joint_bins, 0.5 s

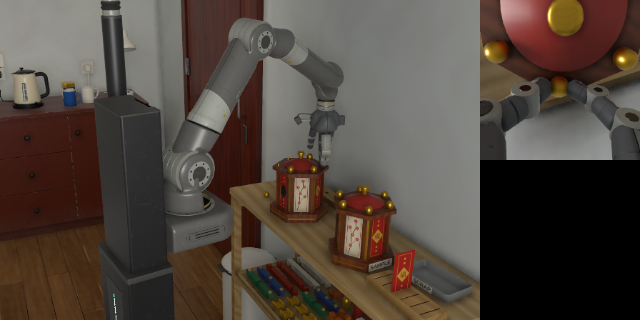R joints -6 29 8 90 -25 72 -62, 632 124 196, 0 0 -100, 53 85 0, 15, tips 0 -21 175, 30 121 160, 0 17 178, -30 121 160. Torso joints 746. Base. Camera -559 -1283 826, 49 81 -33, 85 -52 0

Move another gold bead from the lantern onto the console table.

140 118 134 143 149 105 123 0 128 131 127 128 118 134 128 124 125 128 118 134 128 128 128 128
